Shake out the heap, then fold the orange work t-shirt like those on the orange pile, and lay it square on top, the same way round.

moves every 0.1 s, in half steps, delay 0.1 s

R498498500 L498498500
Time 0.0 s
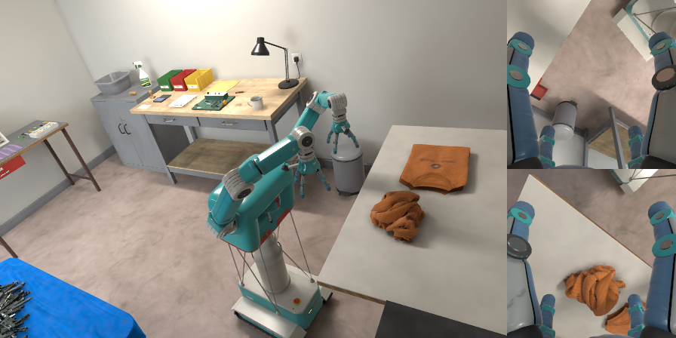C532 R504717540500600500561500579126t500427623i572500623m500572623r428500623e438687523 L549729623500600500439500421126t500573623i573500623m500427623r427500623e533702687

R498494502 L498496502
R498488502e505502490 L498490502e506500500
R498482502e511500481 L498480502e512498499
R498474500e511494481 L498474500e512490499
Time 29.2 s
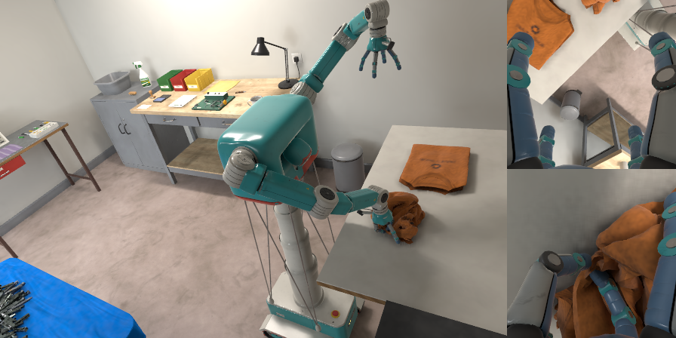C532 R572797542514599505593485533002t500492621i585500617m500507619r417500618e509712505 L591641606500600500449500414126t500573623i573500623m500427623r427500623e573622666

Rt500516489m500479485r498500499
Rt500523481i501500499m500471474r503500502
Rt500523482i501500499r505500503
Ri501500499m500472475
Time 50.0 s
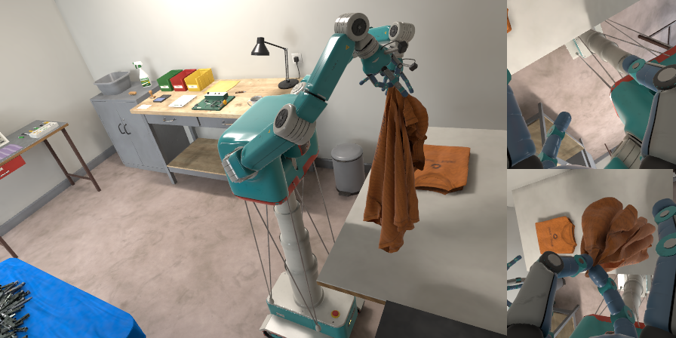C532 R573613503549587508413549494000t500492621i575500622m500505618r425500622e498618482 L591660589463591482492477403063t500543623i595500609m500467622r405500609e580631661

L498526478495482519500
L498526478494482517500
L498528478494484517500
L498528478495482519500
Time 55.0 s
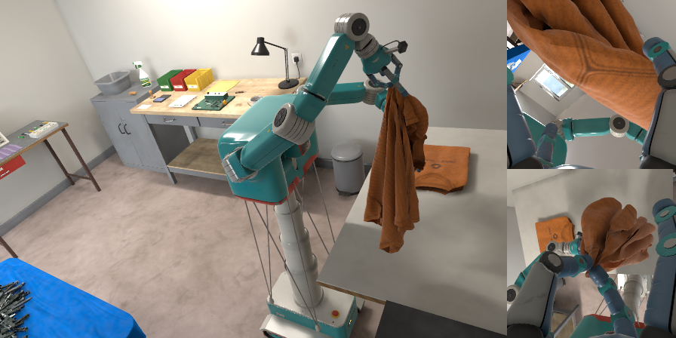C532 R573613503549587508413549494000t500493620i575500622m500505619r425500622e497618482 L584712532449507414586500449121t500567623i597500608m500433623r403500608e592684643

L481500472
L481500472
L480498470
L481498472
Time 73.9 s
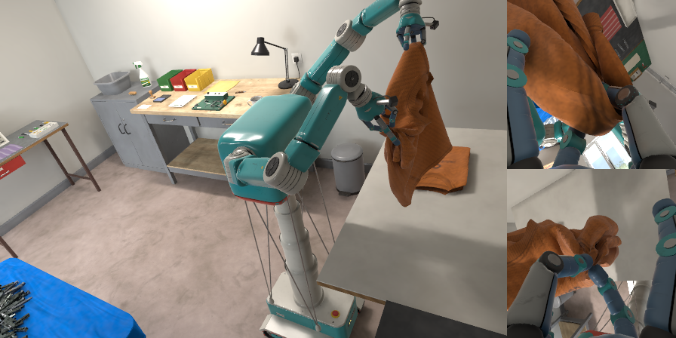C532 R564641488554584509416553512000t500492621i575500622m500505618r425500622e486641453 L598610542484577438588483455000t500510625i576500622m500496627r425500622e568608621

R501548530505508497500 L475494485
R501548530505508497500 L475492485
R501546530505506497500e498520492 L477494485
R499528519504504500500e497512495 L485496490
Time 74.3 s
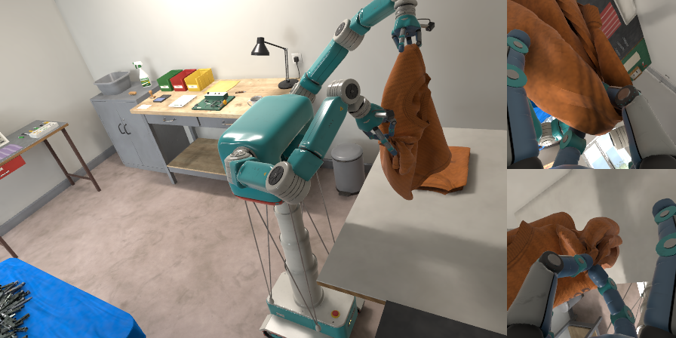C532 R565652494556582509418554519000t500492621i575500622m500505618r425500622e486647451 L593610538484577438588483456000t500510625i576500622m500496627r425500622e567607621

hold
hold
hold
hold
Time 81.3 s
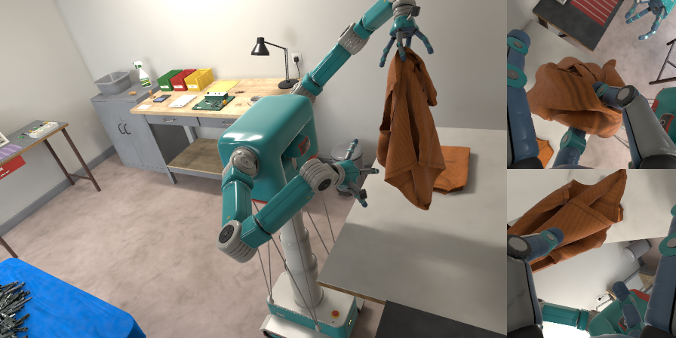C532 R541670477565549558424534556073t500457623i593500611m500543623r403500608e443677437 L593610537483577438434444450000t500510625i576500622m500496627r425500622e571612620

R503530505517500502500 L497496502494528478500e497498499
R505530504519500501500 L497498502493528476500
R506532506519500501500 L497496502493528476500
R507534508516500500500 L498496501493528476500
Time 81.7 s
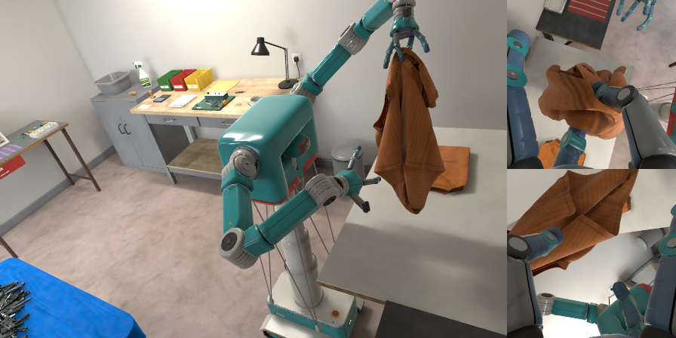C532 R542677478564541565424525560073t500457623i593500611m500543623r403500608e442685438 L592610537483577438416456468000t500509625i576500622m500496627r425500622e571612619

R507538508517500502500 L498496501493528476500
R507538508517500502500e496536509 L498496501493528476500
R508538509517500502500e499532510 L497496502492528479500
R509538511517500502500 L497498502494528478500
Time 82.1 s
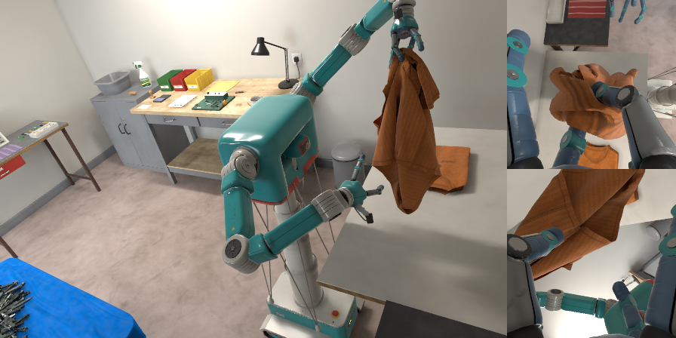C532 R544685480564533569424516562073t500457623i593500611m500543623r403500608e442693440 L592609537483577438405470489000t500509625i576500622m500496627r425500622e572612619

R511540510517500502500 L499498503493528476500
R511542510517502502500 L498496501493528476500
R512544512519502501500 L498496501493528476500
R513544513519500501500 L497496502494528478500
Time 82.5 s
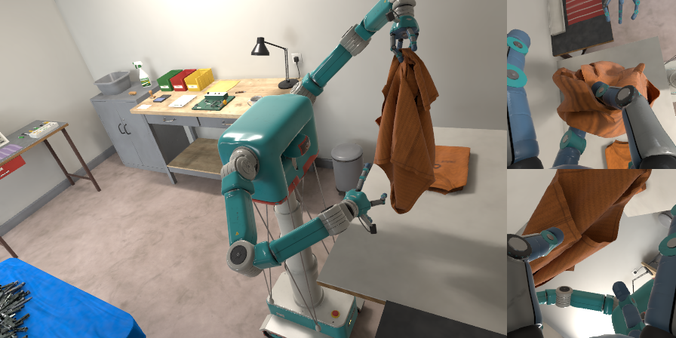C532 R547695482564524573424507565073t500457623i593500611m500543623r403500608e443703444 L592610537483577438401487511000t500509625i576500622m500496627r425500622e572613619

R515544514517500502500 L497496502494528478500
R513536511513500502500 L498496501494522482500
R506518506507500500500 L498496501497512490500
R499502503
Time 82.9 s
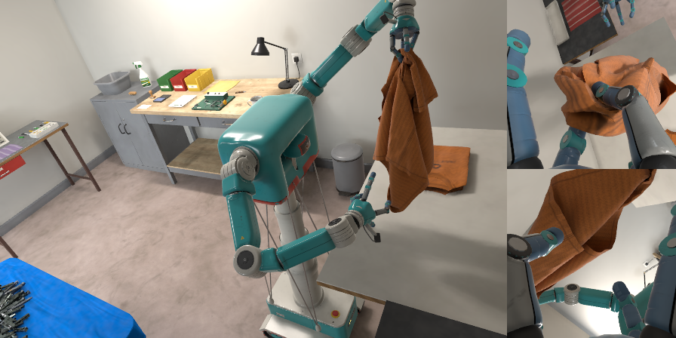C532 R550702484564518575424500565073t500457623i593500611m500543623r403500608e445710448 L593610537483577438403499526000t500509625i576500622m500496627r425500622e573614619

hold
hold
hold
hold
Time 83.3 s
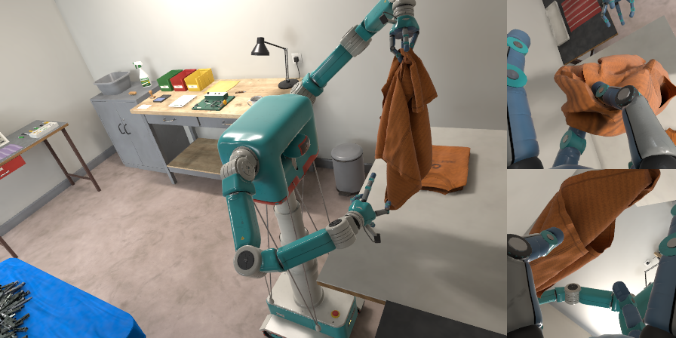C532 R550702484564517575424500565073t500457623i593500611m500543623r403500608e445710448 L592609537483577438404500527000t500509625i576500622m500496627r425500622e573614618

hold
hold
hold
hold
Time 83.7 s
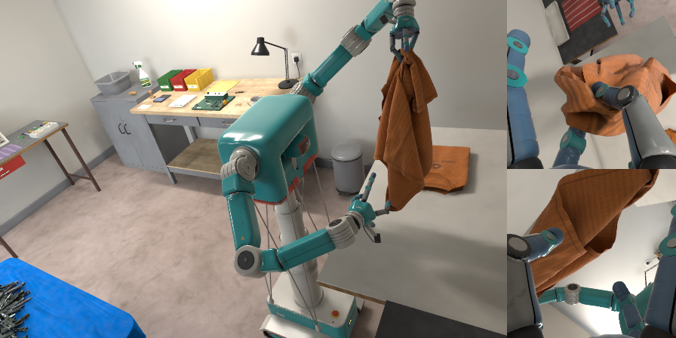C532 R550702484564517575424500565073t500457623i593500611m500543623r403500608e445710448 L592610537483577438404500526000t500509625i576500622m500496627r425500622e573614618

hold
hold
hold
hold
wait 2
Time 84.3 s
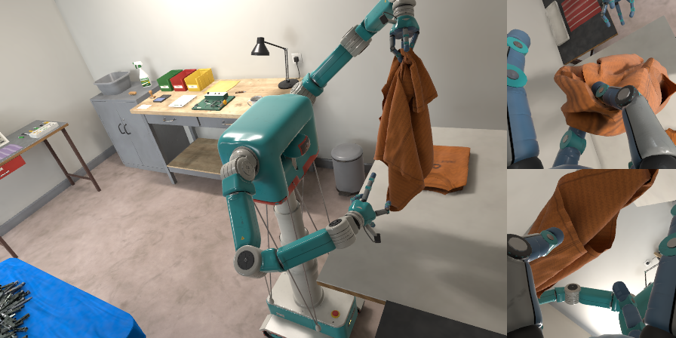C532 R550702484564517575424500565073t500457623i593500611m500543623r403500608e445710448 L592610537483577438404500526000t500509625i576500622m500496627r425500622e573614618

hold
hold
hold
hold
hold
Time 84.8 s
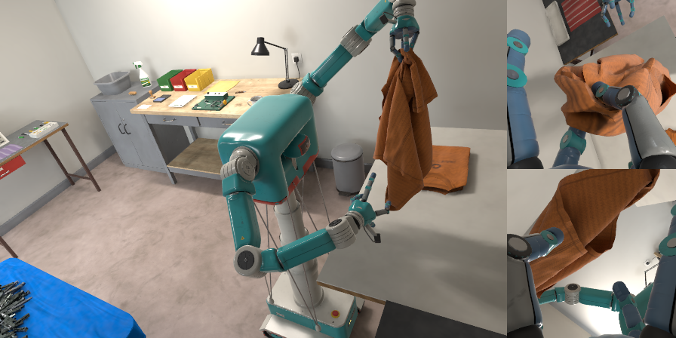C532 R550702484564517575424500565073t500457623i593500611m500543623r403500608e445710448 L592610537483577438404500526000t500509625i576500622m500496627r425500622e573614618

hold
hold
hold
hold
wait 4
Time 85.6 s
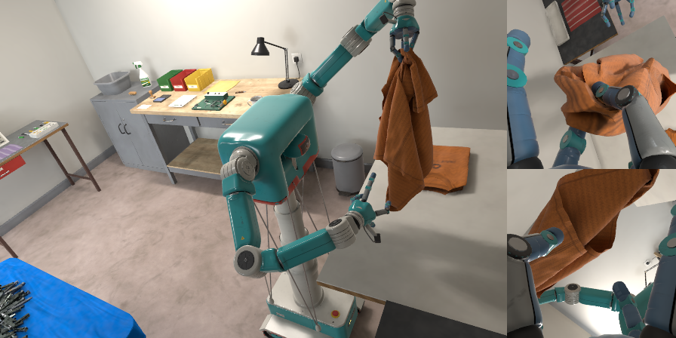C532 R550702484564517575424500565073t500457623i593500611m500543623r403500608e445710448 L592610537483577438404500526000t500509625i576500622m500496627r425500622e573614618

R503500510514496504500t500504500m500496500e509506504
R510502517528492509500t500512500m500488500
R514502520534490510500t500512500m500488500
R514502520532490511500t500504499i503500497m500493499r501500501
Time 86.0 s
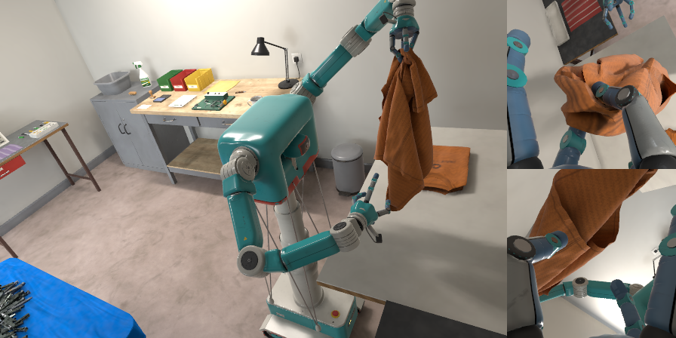C532 R552703487559507580421486560055t500466623i593500611m500534623r403500608e449714450 L592610537483577438404500526000t500509625i576500622m500496627r425500622e573614618

R512502521531490510500t500514496i501500499m500478493r504500503
R513502522533490509500t500504499i503500497m500494498r501500501
R513502522534490510500t500513496i502500499m500483494r503500503
R512504521532490511500t500495502i503500497m500509503r498500499e528538537
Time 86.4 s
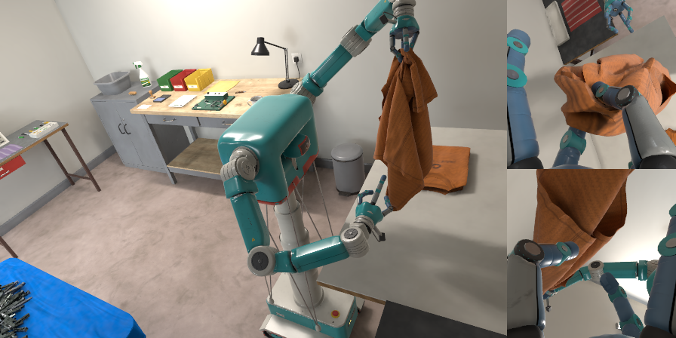C532 R555703491553491584419466548032t500475621i592500612m500521620r405500610e455720456 L592609537483577438404500526000t500509625i576500622m500496627r425500622e573614618

R512504521534490510500i503500497e527538542
R512502521534492510500i503500497e525536543
R512502521532492511500e526534545
R512504521531490510500
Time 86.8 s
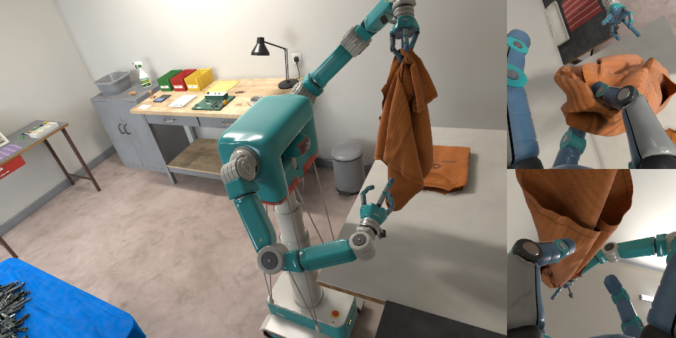C532 R558704496549474584420449531047t500470623i596500609m500530623r404500609e461728465 L592610537483577438404500526000t500509625i576500622m500496627r425500622e573614618

R513502522533490509500
R513502522534490510500e522524545
R513504522532490511500e522526550
R510504522532490511500e519524549
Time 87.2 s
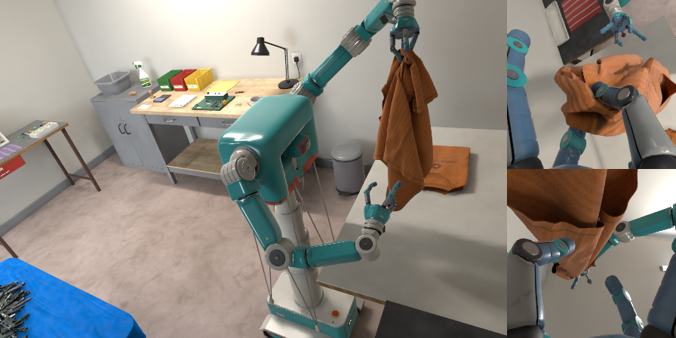C532 R561705500545457579422438511048t500469623i596500608m500530623r404500609e467733475 L592610537483577438404500526000t500509625i576500622m500496627r425500622e573614618

R512502521534492510500e519522552
R513502522533492509500e519520556
R511502523533490509500e519518552
R511502523532490511500e516516551
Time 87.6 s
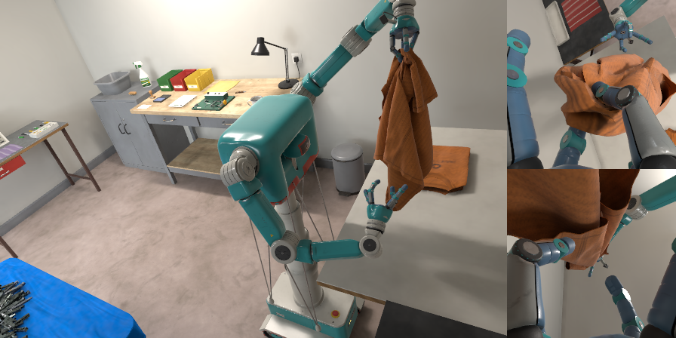C532 R564705504543442569427433489048t500469623i596500608m500530623r404500609e471737486 L592610537483577438404500526000t500509625i576500622m500496627r425500622e573614618

R513502522534490510500e516516558
R511504523534490510500e516514563 L497496502
R511504523534490510500e514512564
R513500522532490511500e512508556
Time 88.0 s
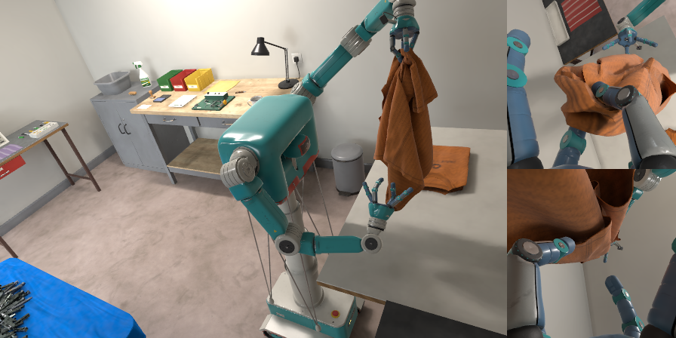C532 R567706509543429556434433466048t500469623i596500608m500530623r404500609e474740499 L592610537483577439404500526000t500509625i576500622m500496627r425500622e573614618

R512502521532490511500e511504554
R509502520531492510500e509502555
R506500515519496505500e505502536
Re503502512
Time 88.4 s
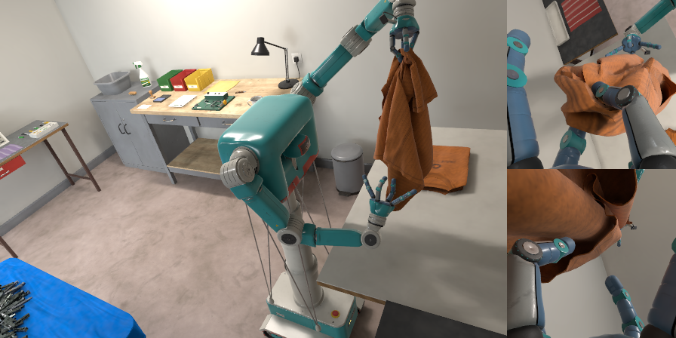C532 R570707513545422543441437449048t500469623i596500608m500530623r404500609e476741509 L592610537483577438404500526000t500509625i576500622m500496627r425500622e573614618

hold
hold
hold
hold
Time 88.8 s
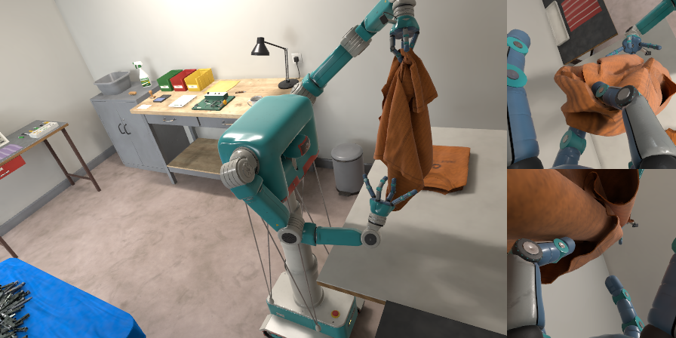C532 R570707512545422543441438449048t500469623i596500608m500530623r404500609e476741509 L592610537483577438404500526000t500509625i576500622m500496627r425500622e573614618

hold
hold
hold
hold
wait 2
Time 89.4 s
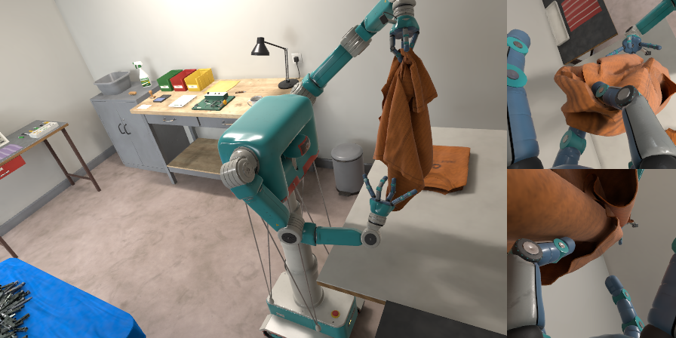C532 R570707512545422543441437449048t500469623i596500608m500530623r404500609e476741509 L592610537483577438404500526000t500509625i576500622m500496627r425500622e573614618

hold
hold
hold
hold
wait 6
